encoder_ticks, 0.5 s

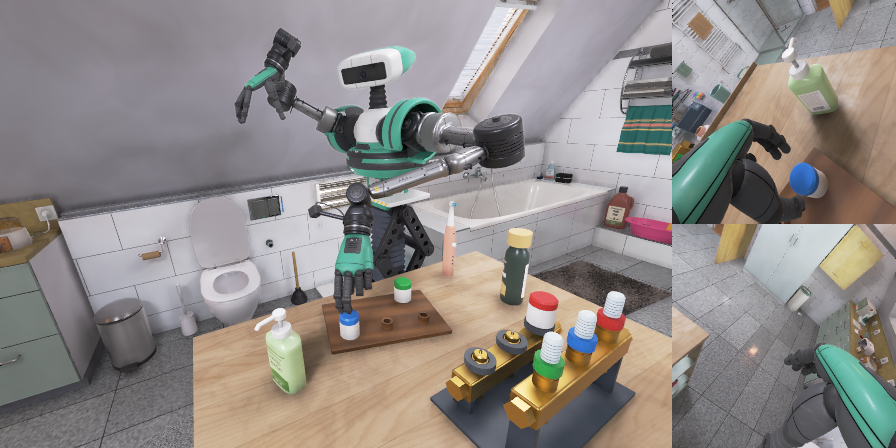R joints 121 18 -78 92 -96 100 -108, 429 32 1396, 0 0 -100, 100 0 0, 96, tips 15 -12 123, 21 106 124, 4 106 125, -13 107 122, -28 104 102. L joints 30 89 -48 117 42 -69 91, 411 460 1015, 0 -1 -100, -64 -76 0, 54, tips 15 -13 124, 24 -81 126, 7 -81 125, -10 -41 66, -21 -39 60. Torso joints 398. Base. Camera 678 972 1393, -41 -85 -34, -89 46 -7
3423,2251,1162,3091,954,3188,825,96,15,-12,123,21,106,124,4,106,125,-13,107,122,-28,104,102,2386,3066,1498,3374,2523,1263,3088,54,15,-13,124,24,-81,126,7,-81,125,-10,-41,66,-21,-39,60,398,0,0,2048

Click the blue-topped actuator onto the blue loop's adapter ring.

3423,2251,1162,3091,954,3188,824,96,15,-12,123,21,106,124,4,106,125,-13,107,122,-28,104,102,2370,3047,1484,3356,2492,1280,3104,53,15,-13,124,24,-81,125,7,-81,125,-10,-41,66,-21,-39,59,398,0,0,2048
